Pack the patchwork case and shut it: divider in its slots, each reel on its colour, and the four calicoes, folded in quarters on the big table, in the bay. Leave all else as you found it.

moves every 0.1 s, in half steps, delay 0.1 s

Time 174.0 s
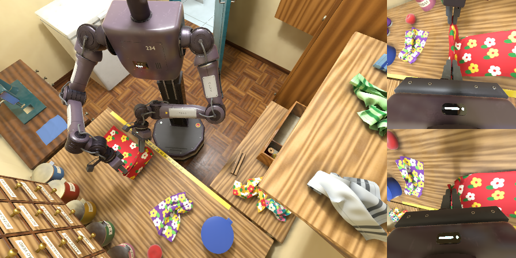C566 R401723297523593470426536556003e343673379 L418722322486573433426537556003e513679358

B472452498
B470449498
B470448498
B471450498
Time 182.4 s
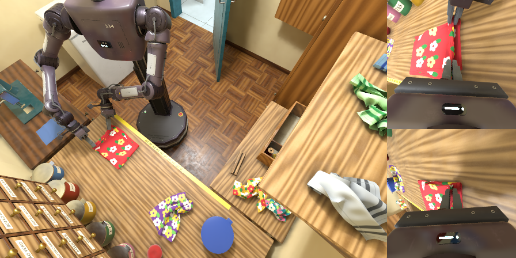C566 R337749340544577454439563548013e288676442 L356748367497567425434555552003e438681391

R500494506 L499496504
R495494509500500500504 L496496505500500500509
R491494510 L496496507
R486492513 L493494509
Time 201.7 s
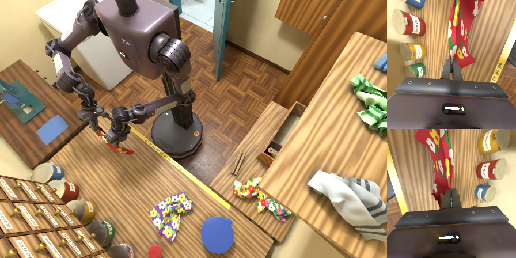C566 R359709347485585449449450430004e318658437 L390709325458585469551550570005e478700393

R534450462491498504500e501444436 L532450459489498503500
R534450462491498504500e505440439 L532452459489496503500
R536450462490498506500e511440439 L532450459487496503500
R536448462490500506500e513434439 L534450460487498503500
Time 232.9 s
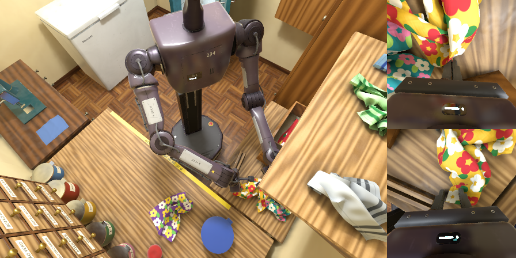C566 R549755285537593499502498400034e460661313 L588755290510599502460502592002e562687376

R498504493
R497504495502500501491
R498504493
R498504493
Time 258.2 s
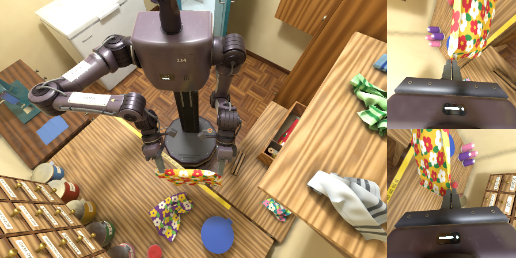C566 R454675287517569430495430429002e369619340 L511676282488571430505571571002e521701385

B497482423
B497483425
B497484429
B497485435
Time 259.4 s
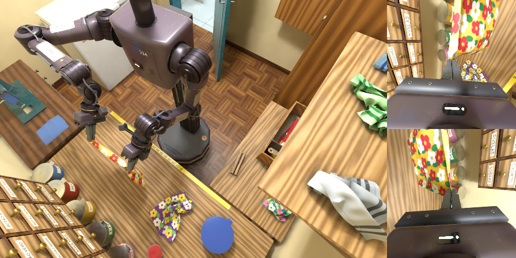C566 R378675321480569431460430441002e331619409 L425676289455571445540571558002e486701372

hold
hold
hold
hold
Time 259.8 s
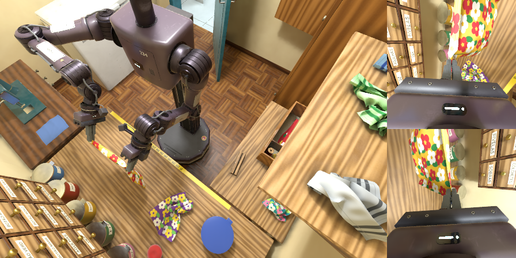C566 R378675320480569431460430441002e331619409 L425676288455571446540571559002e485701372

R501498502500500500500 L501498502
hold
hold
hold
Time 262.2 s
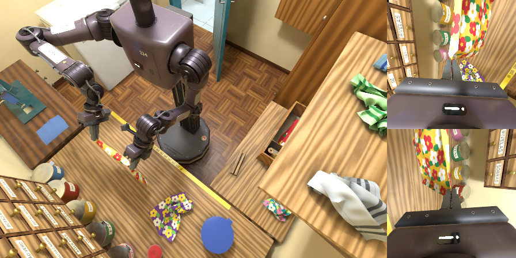C566 R380681323481573434458433438002e331621408 L427681291457574449542567562002e488701376

R498552508509502496500 L507552504508500494500
R494554498507502496500 L501554496505498495500
R492554492507500496500e501520502 L497554489505498495500
R487552488507500498500 L492550483505500495500
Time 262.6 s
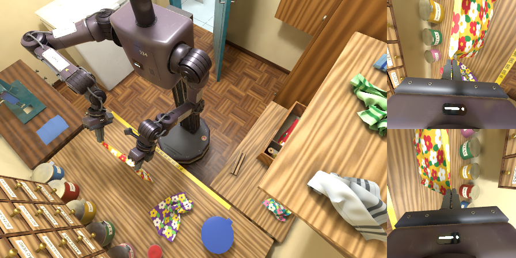C566 R380692324485577439456439434002e331626409 L428692292460579453544561566002e491701380

R484548483507500498500 L490548478505500495500
R481546480 L488546476505498495500
R479544478504500499500 L487542473
R478542475505502497500 L485540471503500497500
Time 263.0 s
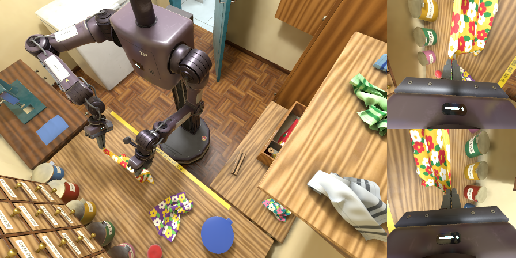C566 R378701321487580442454443432002e331631409 L425702289462582457546557568002e490701378

R479542473505502497500 L486540469503500497500
R479542473 L484540468503498497500
R477540471504500499500 L484540468503498497500
R477538471 L482538468502500499500
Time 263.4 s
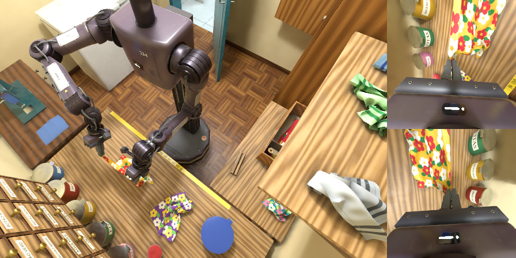C566 R374711314488582444453446430002e332635407 L421711282464584459547554570002e487701373

R475536470502500499500e512508480 L481534465502500499500
R473534470502500499500 L481532465
R472530467504502499500 L480528461501500498500
R472528465 L478526460502500499500
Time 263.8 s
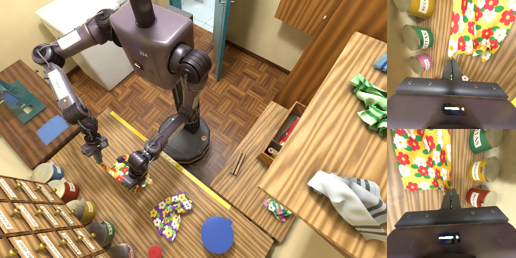C566 R369719307490584446453448429002e335637403 L416719275465585461548552571002e483700367

R471524463502500501500 L478524459502498499500
R469524462502500501500 L478524459501498498500
R471524465502500499500 L476522460501500498500
R471524465 L478522460501500498500
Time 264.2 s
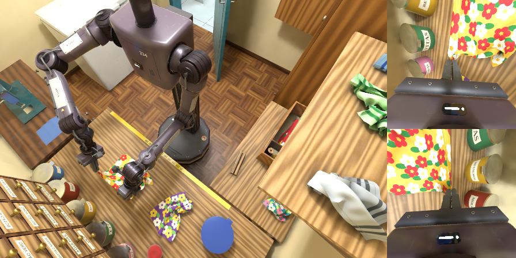C566 R362725297491585448452450428002e338640397 L409726265466587463548550572002e478698359

R471524465502502501500 L478522459501498498500
R471524465502502501500 L478522459501498498500
R474520468 L481520464501500498500e472476461
R478518475502500501500 L485518471501500498500
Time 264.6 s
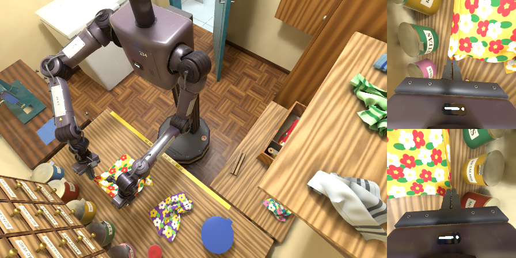C566 R356731288492586449451452427002e343643391 L403731256467587464549548573002e474694350

R483512485 L491512479501498498500
R488508490502502501500 L497506487
L502500492
L505500497
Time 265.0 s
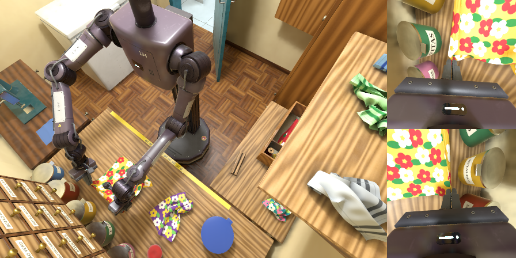C566 R353734283492586450451453427002e348644387 L400734251468588465549547573002e470691345

hold
R496500505
L504498499
R496494505 L505492497
R496484505499500502500 L507482498498500501500
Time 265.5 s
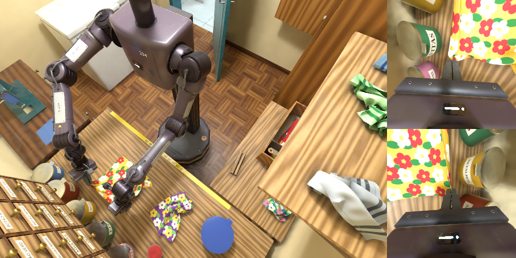C566 R353734282492586450451453427002e348644387 L400734251468588465549547573002e470691345

R496474505497500503500 L507470498495500503500
R496466505495502505500 L507462496495498503500
R495460505495502505500e491480502 L509456496495498503500
R493456504496500505500 L510452494493500502500
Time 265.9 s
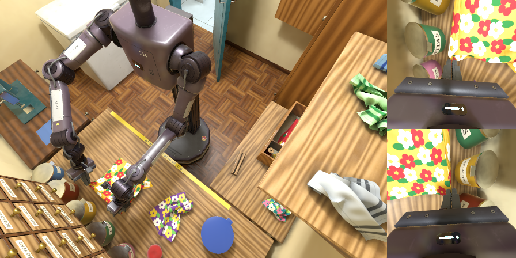C566 R353729282491585448452450428002e346642388 L400729250466586463548550572002e470691346

R493454504496500505500 L510452494493500502500
R492456506495502505500 L510452494493498502500
R492460506495502505500 L510456494493498502500
R492468508496502505500 L510462494495498503500
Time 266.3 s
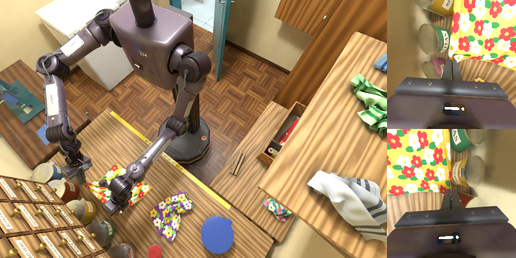C566 R352719282489582444453446430002e343637391 L400719249464584459547554569002e470691346

R492476508 L512472495
R490484506499502504500 L510482494498498501500
L510490494
hold
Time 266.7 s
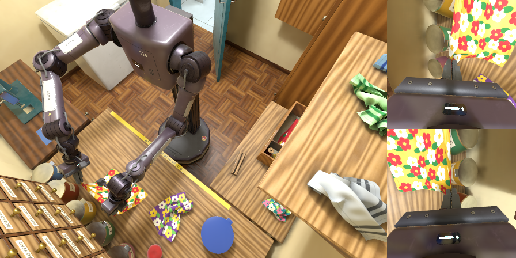C566 R353714282488580442454443431002e341635392 L401713249462582458546556568002e470691346

L509498498
L509498498
hold
R492500508
R492502508 L509500496
R491506504503504503500 L508506494
R488514499 L507512490
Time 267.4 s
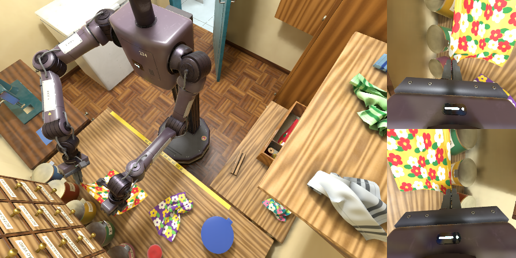C566 R353713282488580441455443432002e341635393 L401712249462582457546557568002e470691346

R490522493 L504520485499496498500
R489528487504502501500 L503526482501496496500
R490532485504504501500 L504532478
R492534485504504501500 L504536480501498498500
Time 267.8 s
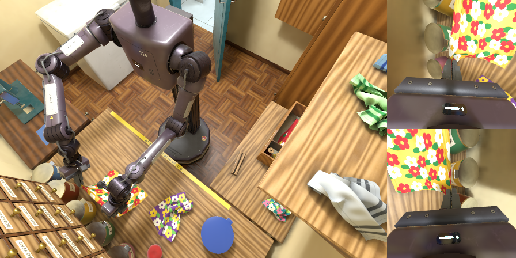C566 R352717279487581442454444431002e344637389 L400717246463583457546556569002e470690344

R494538490 L506538485501498496500
R497536495504502501500 L508536492
R501536504 L511534499
R503534511 L513534506e501502504
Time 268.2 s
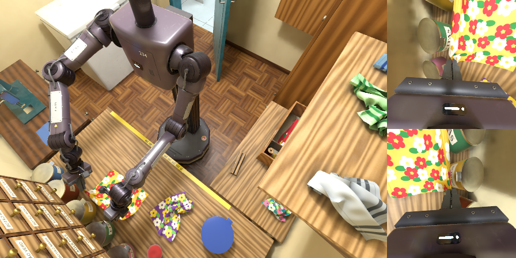C566 R351724275487582444453445431002e350641384 L400724243464584458547555570002e470689342

R507534519 L515532513
R510532524 L518530518
R513528529e499510504 L523528523
R514526531499502502500 L524526525498498501500
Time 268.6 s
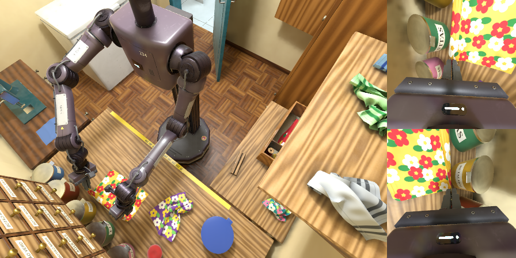C566 R354732277487582445453446430002e350645385 L402732245465584458547555570002e471691345

R517524534499502504500 L527522529
R520524539499502504500 L529520531498500501500
R520522539 L528520533
R518520538498500501500 L528520533498498501500
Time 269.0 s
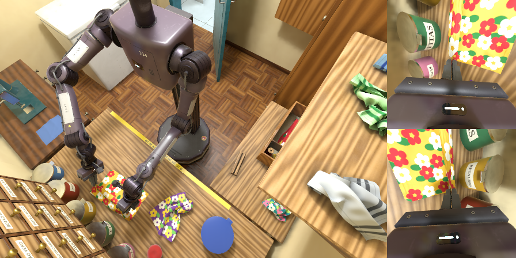C566 R358737283485581444454444431002e348647388 L407737252464583457546556569002e476696352

R519520536497500503500 L529520531
R519522536 L527520530496500501500
R517522534499502504500 L527520529
R516522532497502503500 L526520526498498501500e515506529
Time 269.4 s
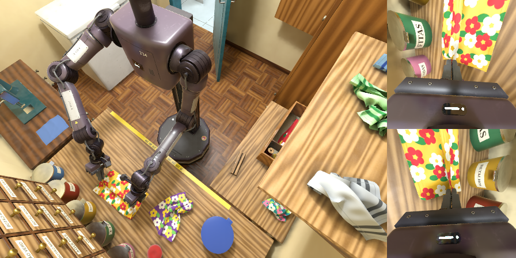C566 R363742290485580442455442432002e345649392 L411742259463581455545558568002e482699360

R515520529 L523518523498498501500
R509516526 L519516520
R507512521499500502500 L517510515498500499500
R504510516e501500498 L514506510
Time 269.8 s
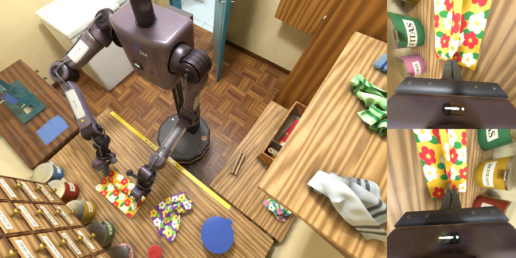C566 R367746295484579441455441433002e344651394 L415746264462580454544559567002e485700366

R501506511499502502500 L509504505498498499500
hold
hold
hold
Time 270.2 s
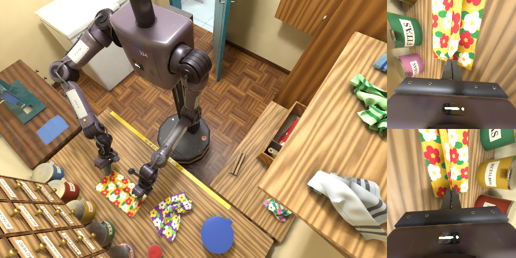C566 R368747297483578440455440434002e344651394 L416747265462580453544560567002e486701368

R498502506 L508502502
R500506506 L511504505500500500500
R506510510 L514506510
R507514510500500500500 L515510513
R507516510500498500500 L515516515500500500500
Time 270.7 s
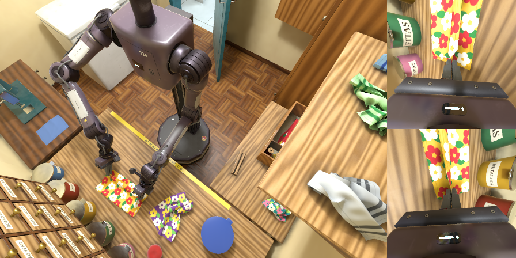C566 R369748297483578440455440434002e345652394 L417748266461580454544560567002e487701369

R507518512 L514518516
R505518512 L513516514
R504514509 L510514509
R502510507 L507510506
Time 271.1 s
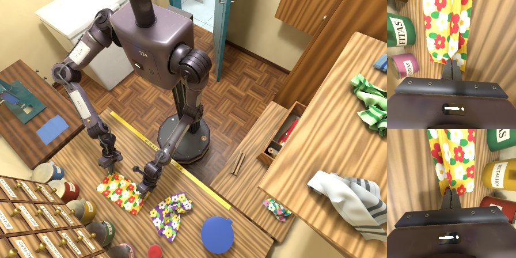C566 R371751299484578440456440434002e345654395 L420751269461580454544560567002e489701372

R500508506 L505508505
hold
R499500504
hold
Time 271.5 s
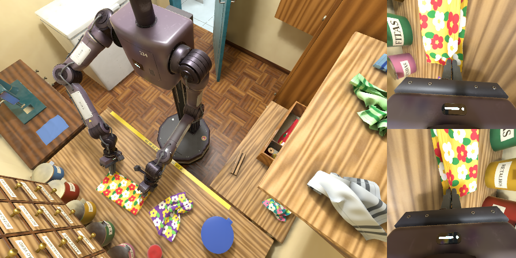C566 R371753300484578440456440434002e346655395 L420753270461580454544560567002e490701373

hold
R499494502502500501510 L504494501499500502510
R499490502502500501520 L504490501499500502520
R499490502 L502492501
L502494501
hold
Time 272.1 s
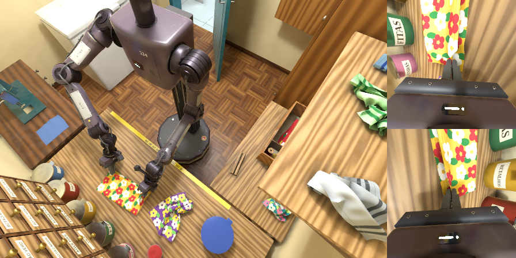C566 R371752299484579440456440433002e345654395 L420752270460579454544561566006e490701373

hold
hold
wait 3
R503500503
hold
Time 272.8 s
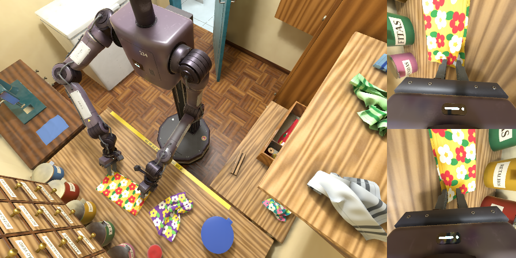C566 R371752300484579440456440433022e345654395 L421752270461579454544561566022e490701373

hold
hold
R503496505 L502494507
R504492507 L507488512
R506486510498500499500 L510480517e501498513
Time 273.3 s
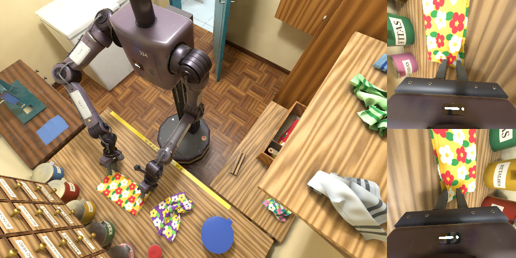C566 R372752300484579441456441433022e345654395 L421751271461579454544560566022e490701373

R509482513498500499503 L511474520501500498503e502498515
R510480515 L508472523
R510478515 L502474521500500500505
R508476517 L493474519503490503500
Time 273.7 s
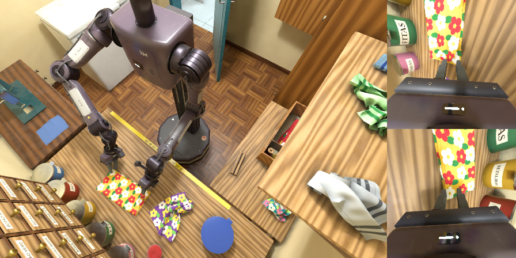C566 R374748303484578440456440433025e343653397 L423746275461580454544560567024e492701377

R505476518498500499500 L481474515508480508500
R498478520 L471474513512476510500
R494478521500500500503 L463476512512472510504
R487478523 L460478509512472510500
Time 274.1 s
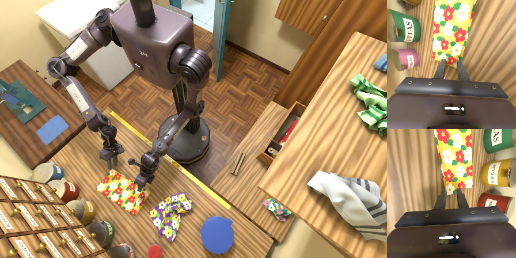C566 R374743307485578439455440434028e340651400 L418741278463581454530557576031e490701379

R483478524502502501500e483480516 L462480508512472510500
R478478525 L462480510511472512500
R476478526502500501503 L462480510511472512503
R475476530502500501500 L460480509512472510500
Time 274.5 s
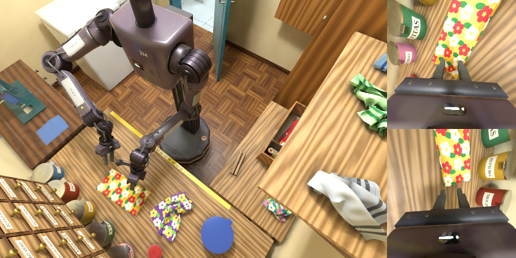C566 R370739312484579440455440433031e336647405 L409737280467582454508551585034e486701374

R473476530 L460480509512472510500e460492472
R473478528502502501500 L460482508512472510500
R476480525 L462488508512474510500
R487486515 L480494505507484506500e483494479
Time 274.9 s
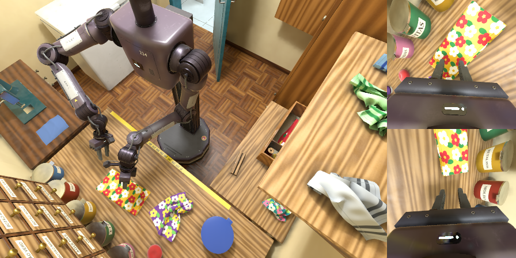C566 R363734318483579442455441433031e332643412 L399733282471584454485543589034e478699369

R496494505500500500503 L495496503e507500481
R501496502 L502498501499498502500e514500481
R493490510 L489498503505490505500e492496483
R482484520502500501500 L471496508510480509500e469490483
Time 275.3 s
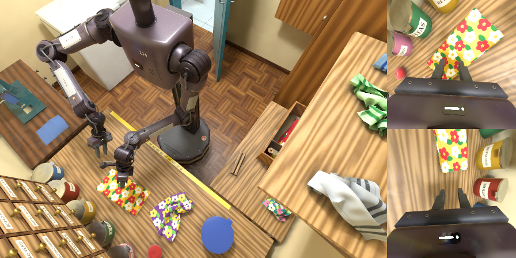C566 R362732320483580442455441433031e330641415 L397732282472584454478541589034e479699364

R482486518 L473496507507484506500e484492475
Le518498466
Le533500464
L506498500e530498467
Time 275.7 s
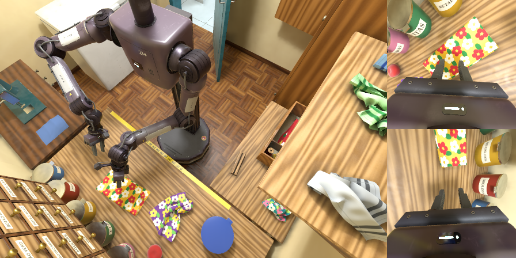C566 R358730323484580442454442432034e329639419 L392732283473585455469536588034e478698359

Le525496470
Le521494469
Le519492470
Le517490469
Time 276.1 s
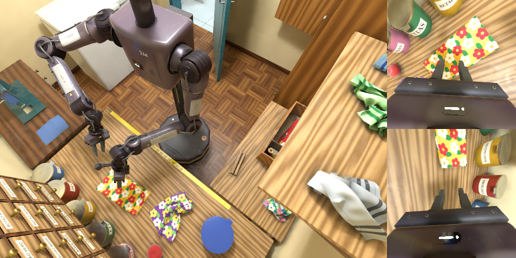C566 R359730322483580442455442432034e329639418 L393732283473585455469537588034e486697352

Le513490470
Le509488469
R496494507500502500503 L493500504505492504500e493488475
R482486518502502501500 L473502507510482507500
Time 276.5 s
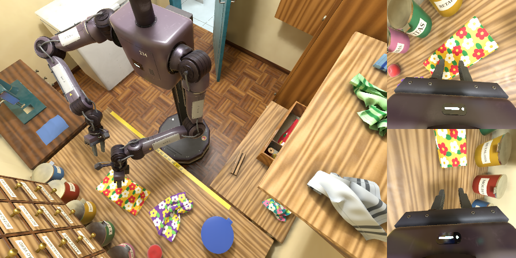C566 R359730323483580443455442432034e329639418 L393732283473585455468536588034e490695345

R470482525 L457502511512474510500
R467482528504500501500 L455502512511472512500
R467484528506502500500 L456502510511472512500
R468486524506502500500e495484519 L458502509511472512500
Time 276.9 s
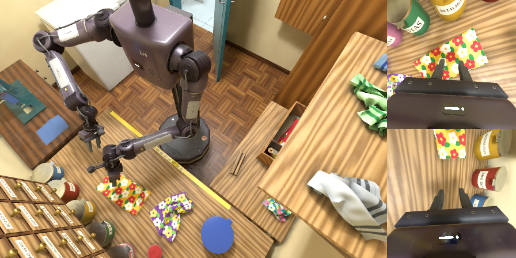C566 R352727328482582445454444431037e327637424 L383733285475587458449525582034e482693343

R466486524506502502500e494484521 L459502507511472512500
R466486524506502502500e496486520 L458504509512472510500
R466484524504502499500e498486522 L457502511512472510500
R466486526504502499500 L457500511511472512500
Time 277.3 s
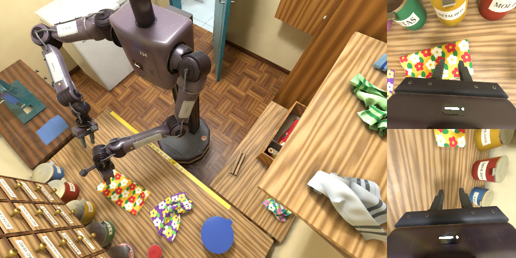C566 R344724333481584449453446430037e326633430 L373734286477589461431513571034e471691344

R470486525504502499500 L462502510511474512500
R476488520504502501500 L469502508510478509500
R481490515504502501500 L476500504507482506500
R487492509 L485500502505488505500
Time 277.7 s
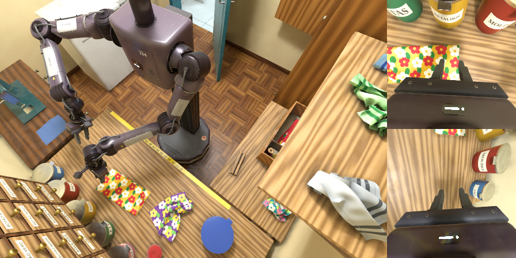C566 R337722338481585451452449429037e325631436 L364735288478591464418503557034e460687346

R494494507502500501500 L491498502503492505500
hold
hold
hold
